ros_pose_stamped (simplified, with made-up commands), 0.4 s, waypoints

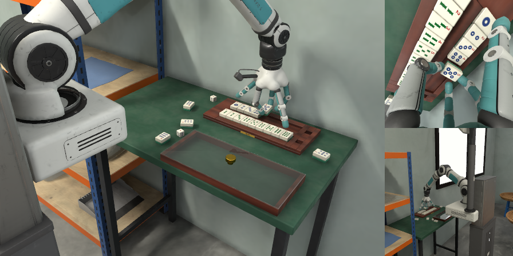R 721 -104 57, 12 1 -99, 97 -23 11, 39, tips 0 -28 146, 108 -36 133, 17 23 147, -15 21 146, -108 -35 134. Base. Camera -209 -632 612, 63 58 -52, 68 -73 1
pose: {position: {x: 0.7207, y: -0.1042, z: 0.0567}, orientation: {x: 0.783, y: 0.620, z: 0.050, w: 0.033}}
gripper: {position: 0.0388}
thumb: {thumb_x: 0.0000, thumb_y: -0.0279, thumb_z: 0.1464}
index: {index_x: 0.1082, index_y: -0.0355, index_z: 0.1334}
middle: {middle_x: 0.0167, middle_y: 0.0227, middle_z: 0.1466}
ring: {ring_x: -0.0153, ring_y: 0.0212, ring_z: 0.1459}
little: {little_x: -0.1075, little_y: -0.0349, little_z: 0.1338}
base: {forward: 0.0000, left: 0.0000, turn_left: 0.000}

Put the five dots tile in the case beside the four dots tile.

pose: {position: {x: 0.7209, y: -0.1040, z: 0.0391}, orientation: {x: 0.785, y: 0.616, z: 0.055, w: 0.030}}
gripper: {position: 0.0357}
thumb: {thumb_x: 0.0000, thumb_y: -0.0262, thumb_z: 0.1457}
index: {index_x: 0.1094, index_y: -0.0360, index_z: 0.1323}
middle: {middle_x: 0.0147, middle_y: 0.0207, middle_z: 0.1456}
ring: {ring_x: -0.0160, ring_y: 0.0220, ring_z: 0.1462}
little: {little_x: -0.1072, little_y: -0.0348, little_z: 0.1340}
